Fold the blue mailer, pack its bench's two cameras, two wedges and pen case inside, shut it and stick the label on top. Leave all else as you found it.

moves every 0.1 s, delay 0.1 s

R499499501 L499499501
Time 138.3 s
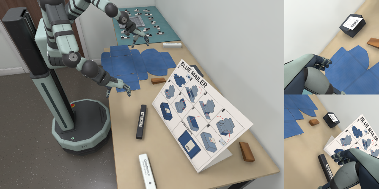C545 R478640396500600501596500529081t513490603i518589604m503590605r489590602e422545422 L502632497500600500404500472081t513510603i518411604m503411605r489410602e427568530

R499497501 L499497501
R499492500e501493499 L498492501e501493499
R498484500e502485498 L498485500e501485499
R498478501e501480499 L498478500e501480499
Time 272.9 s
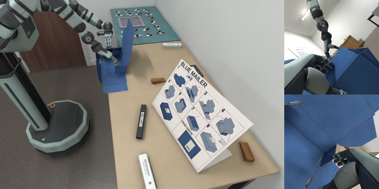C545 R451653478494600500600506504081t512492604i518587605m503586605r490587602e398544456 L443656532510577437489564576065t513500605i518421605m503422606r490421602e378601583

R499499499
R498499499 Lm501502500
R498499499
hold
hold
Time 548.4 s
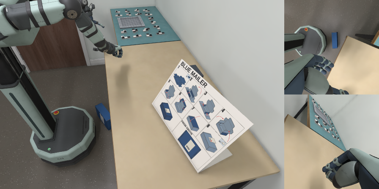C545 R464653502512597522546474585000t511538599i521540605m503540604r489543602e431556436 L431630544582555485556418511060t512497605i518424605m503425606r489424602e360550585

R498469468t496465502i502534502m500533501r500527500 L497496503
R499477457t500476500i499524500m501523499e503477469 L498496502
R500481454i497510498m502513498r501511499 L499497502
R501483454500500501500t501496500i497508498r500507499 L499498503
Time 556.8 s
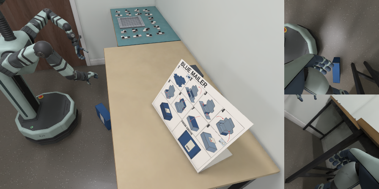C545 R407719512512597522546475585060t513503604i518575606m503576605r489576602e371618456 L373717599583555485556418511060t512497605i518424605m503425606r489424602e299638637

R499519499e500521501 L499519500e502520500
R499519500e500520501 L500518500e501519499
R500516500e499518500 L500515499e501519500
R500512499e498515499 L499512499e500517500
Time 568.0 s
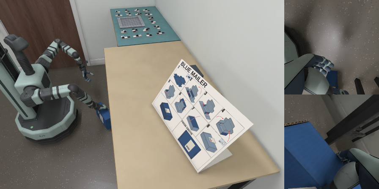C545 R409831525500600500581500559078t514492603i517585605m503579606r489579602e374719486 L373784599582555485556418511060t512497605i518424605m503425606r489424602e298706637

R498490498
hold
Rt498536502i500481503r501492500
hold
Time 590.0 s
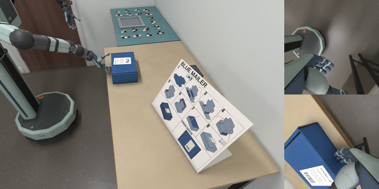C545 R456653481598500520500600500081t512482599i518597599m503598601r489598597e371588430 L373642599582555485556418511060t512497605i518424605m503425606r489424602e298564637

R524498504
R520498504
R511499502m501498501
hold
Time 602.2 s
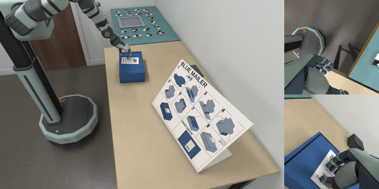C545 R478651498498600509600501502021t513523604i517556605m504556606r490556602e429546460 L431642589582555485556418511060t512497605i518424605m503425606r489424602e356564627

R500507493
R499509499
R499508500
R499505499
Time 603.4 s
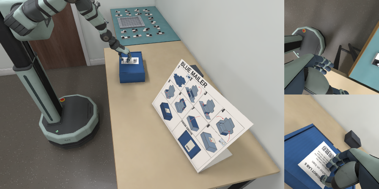C545 R478653489498600509600501502020t513523604i517556605m504556606r490556602e430546453 L431641589583555485556418511060t512497605i518424605m503425606r489424602e356564627

R499509500
R499505499
R499502499
R499495499t500499500
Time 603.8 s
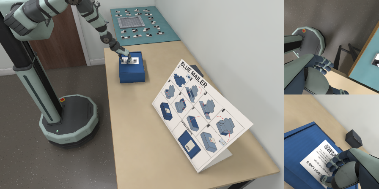C545 R478654489499600509600501502019t513524604i517556605m504555605r490556602e430547454 L431641589583554485556418511060t512497605i518424605m503425606r489424602e356564627

R502488499
R515488499
R527495500
R533499500
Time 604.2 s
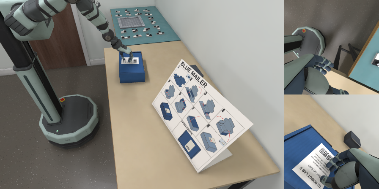C545 R482651489498600509600501502021t513523604i517556605m504556606r490556602e430546453 L431642589583555485556418511060t512497605i518424605m503425606r489424602e356564627

R532500500
R519503500
R505507500
R499508499
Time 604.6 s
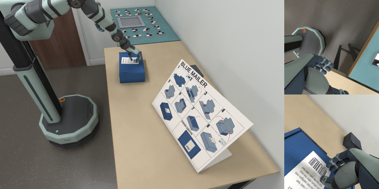C545 R493652489498600509600502502021t512523604i517556605m504556606r490556602e432551455 L431642589582555485556418511060t512497605i518424605m503425606r489424602e356564627

R499508499
R499505499
R499500499
R498493498
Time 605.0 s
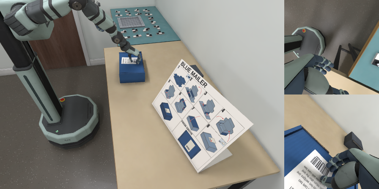C545 R493655489499600509600501502020t512523604i517556605m504555605r490556602e433553456 L431641589583555485556418511060t512497605i518424605m503425606r489424602e356564627

R499486500
R499488511
R498496520
R499503515
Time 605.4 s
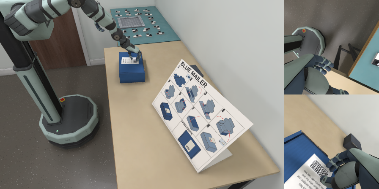C545 R493651493498600509600501502021t512523604i517556605m504556606r490556602e432551457 L431641589583555485556418511060t512497605i518424605m503425606r489424602e356564627

R499507505
R499509499
R499508497
R499505498
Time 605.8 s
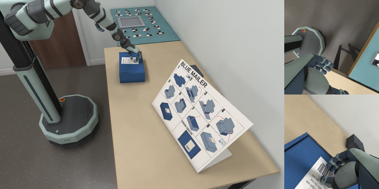C545 R493654495498600509600502502021t512523604i517556605m504556606r490556602e432553460 L431642589582555485556418511060t512497605i518424605m503425606r489424602e356564627

R499500499
R499493499
R499487501
R499489510
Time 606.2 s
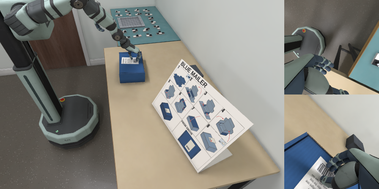C545 R493652496498600509600502502021t512523604i517556605m504556606r490556602e432552460 L431642589582555485556418511060t512497605i518424605m503425606r489424602e356564627

R498495518
R499503514
R499507505
R499509499
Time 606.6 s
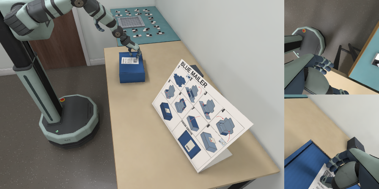C545 R493652501498600509600502502021t512523604i517556605m504556606r490556602e431553464 L431642589583555485556418511060t512497605i518424605m503425606r489424602e356564627

R499508498
R499505499
hold
hold
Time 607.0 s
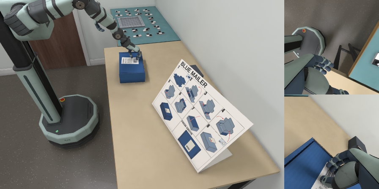C545 R493655501499600509600501502020t512523604i517556605m504555605r490556602e432555464 L431641589583555485556418511060t512497605i518424605m503425606r489424602e356564627

hold
hold
R496481495t500496500i500504500m500506500r500504500e497487491
R493464490t500493500i500508500m500511500r500508500
R486465480499499496500t500490500i500510500m500511500r500511500
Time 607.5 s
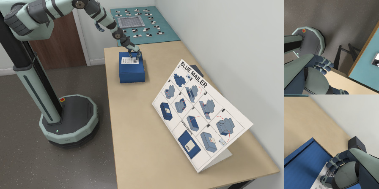C545 R493652501498600509600502502022t512522604i517556605m504556605r490556602e432553463 L431642589582555485556418511060t512497605i518424605m503425606r489424602e356564627

R477477470498499492500t500489500i500511500m500510500r500511500
R473484464499499490500t500488500i500511500m500510500r500511500
R473486461499499491500t500488500i500512500m500511500r500511500
R472486461498499491500t500488500i500512500m500511500r500512500
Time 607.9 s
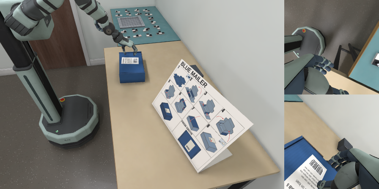C545 R484640489509599507600491503047t512510604i518569605m503570605r490570602e426540453 L431641589583554485556418511060t512497605i518424605m503425606r489424602e356564627

R471486461498499491500t500488500i500511500m500511500r500511500
R471486461498499491500t500490500i500509500m500509500r500509500
R471487462498498491500
R472487462498498491500
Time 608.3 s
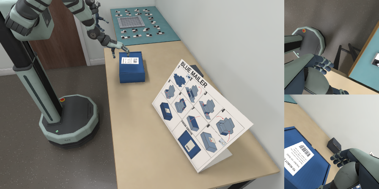C545 R473634473523597505597477505076t512495604i518584605m503583605r489583602e420531440 L431642589582555485556418511060t512497605i518424605m503425606r489424602e356564627

R474488464499499492500e479501447
R483493478500499495500e486504461
R494498492500500498500e496503487
Re501501500
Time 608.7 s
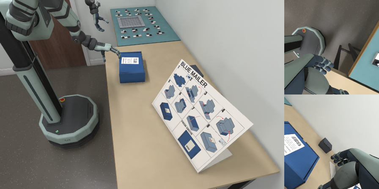C545 R463629459534594503594466508081t512493604i518586605m503586605r489586602e412530422 L431641589583554485556418511060t512497605i518424605m503425606r489424602e356564627

R500500501
R500500502t500502500m500498500r500499500
R507503510500500503500t500506500i500496500m500495500r500496500
R515507520501501506500t500509500i500493500m500492500r500492500
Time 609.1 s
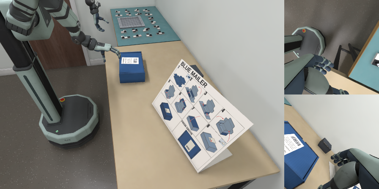C545 R463629459534594503594466508080t512493604i518586605m503585605r489586602e412531422 L431642589582555485556418511060t512497605i518424605m503425606r489424602e356564627

R519509527501501507500t500510500i500491500m500490500r500490500
R520509528501501506500t500511500i500490500m500489500r500489500
R519508527501501506500t500511500i500490500m500489500r500489500
R518508525502501507500t500512500i500490500m500489500r500489500
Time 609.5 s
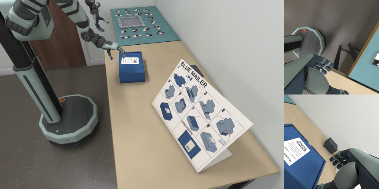C545 R471633470525597504597475506058t512504605i518576606m503574605r490575602e419531437 L431642589582555485556418511060t512497605i518424605m503425606r489424602e356564627

R519509525502501507500t500512500i500490500m500488500r500489500
R519509526501501506500t500510500i500489500m500488500r500489500
R519509527501501506500t500508500i500489500m500495500r500495500
R519509526501501506500t500503500i500494500m500495500r500495500
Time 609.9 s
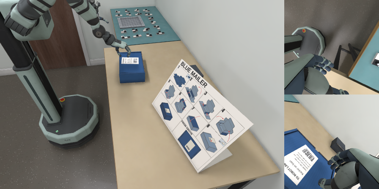C545 R479638482515599506599485504031t512518605i518563606m503560605r490561603e424535448 L431641589583555485556418511060t512497605i518424605m503425606r489424602e356564627

R519509526502500506500t500499500m500499500
R518509526502500506500t501506498i500495498m500496499
R518509525501501507500t500501500i500499500m500499500
R517511523501501507500t500504499i500497499
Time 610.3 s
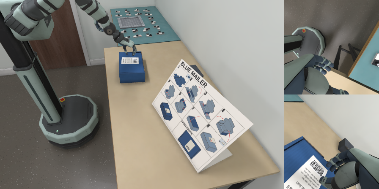C545 R489643495503600508600497503020t513523604i517555605m503555605r490557602e429545459 L431642589582555485556418511060t512497605i518424605m503425606r489424602e356564627

R511519515t501507498i500496499m500498499
R505526508t500499500i500501500m500501500
R502522502t500498501m500501500
R500513499501500500500
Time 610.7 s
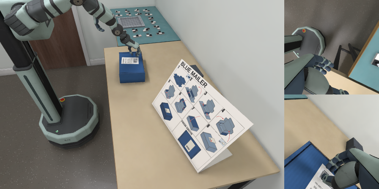C545 R493651501498600508600502502014t513527603i517552604m503554605r490556602e431552463 L431642589582555485556418511060t512497605i518424605m503425606r489424602e356564627

R499509498
R499508498
R499505499
R498505499
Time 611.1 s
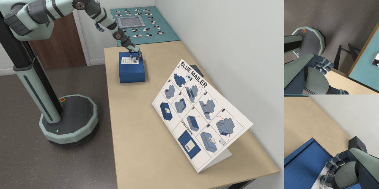C545 R493655501498600509600502502020t513523604i518556605m503555605r490556602e432556464 L431641589583554485556418511060t512497605i518424605m503425606r489424602e356564627

hold
Rm500501501
R498504499
R498497499
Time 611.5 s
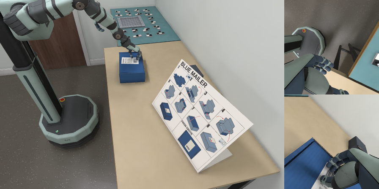C545 R493655501498600509600502502020t513523604i518556605m503555605r490556602e432556464 L431642589583554485556418511060t512497605i518424605m503425606r489424602e356564627

R498490497
R499490488
R499495479
R499502483
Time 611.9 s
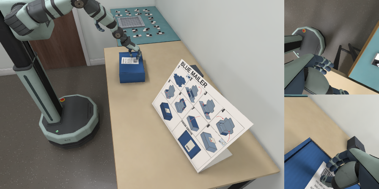C545 R493653498498600509600502502020t513523604i518556605m503556606r490556602e432553462 L431642589582555485556418511060t512497605i518424605m503425606r489424602e356564627

R499506493
R499508499
R500507500
R499504500
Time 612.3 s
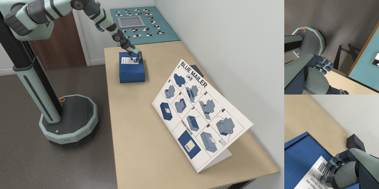C545 R493655495498600509600502502020t513523604i518556605m503555605r490556602e432554460 L431642589583555485556418511060t512497605i518424605m503425606r489424602e356564627

R498502499
R498496499
R498491497t500499500
R499491488
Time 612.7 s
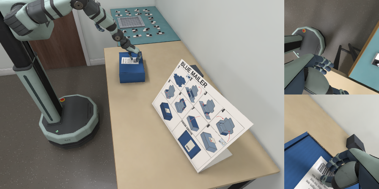C545 R493654495498600509600502502020t513523604i518556605m503556605r490556602e432554460 L431642589582555485556418511060t512497605i518424605m503425606r489424602e356564627

R499496479
R499502483
R500506493
R500508498
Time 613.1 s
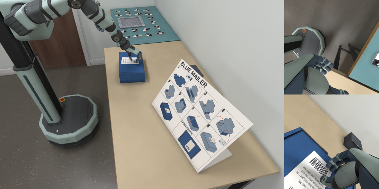C545 R493653489498600509600502502021t513523604i518556605m503556605r490556602e432552455 L431641589583555485556418511060t512497605i518424605m503425606r489424602e356564627

R499507500
R498504500
hold
hold
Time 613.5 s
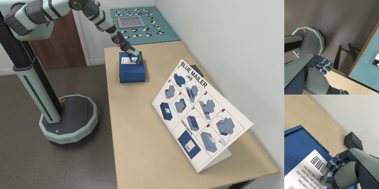C545 R493655489499600509600501502020t512523604i518556605m503555605r490556602e433553456 L431641589583554485556418511060t512497605i518424605m503425606r489424602e356564627

hold
R497485498t501496500i500504500m500505501r500504500
R494468495500500500500t501491500i500508500m500510501r500507500
R487465487500500496500t500489500i500510500m500511500r500510500
R477474480499499493500t500489500i500511500m500511499r500511500e488475479
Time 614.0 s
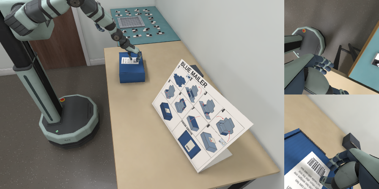C545 R493648489499600509600501502028t513520604i518559605m503560606r490560603e431548454 L431642589582555485556418511060t512497605i518424605m503425606r489424602e356564627

R472480474498499491500t500489500i500511500m500510499r500511500
R470483471498499491500t500489500i500511500m500510500r500512500
R468485470498499491500t500488500i500511500m500511500r500512499
R467485470498499491500t500488500i500511500m500511500r500511499
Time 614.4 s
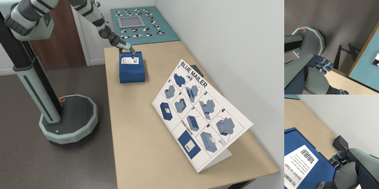C545 R482639479511599506599489504054t513506605i518573605m503573605r489573603e424537444 L431641589583555485556418511060t512497605i518424605m503425606r489424602e356564627

R467485471498498490500t500490500i500507501m500509500r500509500
R468485471499498490500i500506500
R468485470499499491500
R470486472498499491500
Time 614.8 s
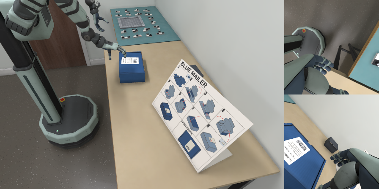C545 R468632466526596504596474507079t513493604i518585606m503585605r489586602e416530432 L431642589583555485556418511060t512497605i518424605m503425606r489424602e356564627

R481492483
hold
R500500500500500500500
hold
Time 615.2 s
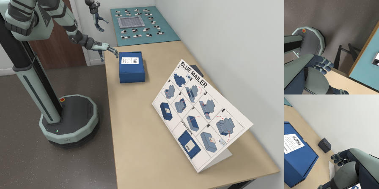C545 R460628458534594503594466508080t513493604i518586605m503585605r489586603e410529422 L431641589583555485556418511060t512497605i518424605m503425606r489424602e356564627

hold
hold
hold
hold
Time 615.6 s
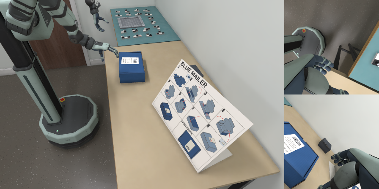C545 R461628459534594503594466508080t513493604i518586605m503585605r489586603e410529422 L431642589582555485556418511060t512497605i518424605m503425606r489424602e356564627

hold
hold
hold
hold
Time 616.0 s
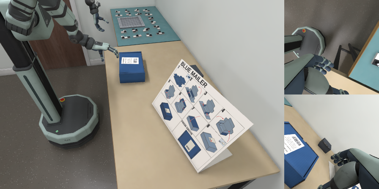C545 R461628459534594503594466508080t513493604i518586605m503585605r489586603e410529422 L431642589582555485556418511060t512497605i518424605m503425606r489424602e356564627

hold
hold
hold
hold
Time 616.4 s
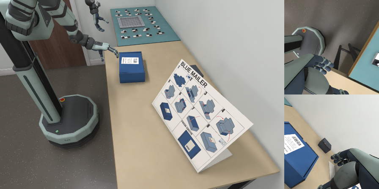C545 R461628458534594503594466508080t513493604i518586605m503585605r489586603e410529422 L431642589582555485556418511060t512497605i518424605m503425606r489424602e356564627

done
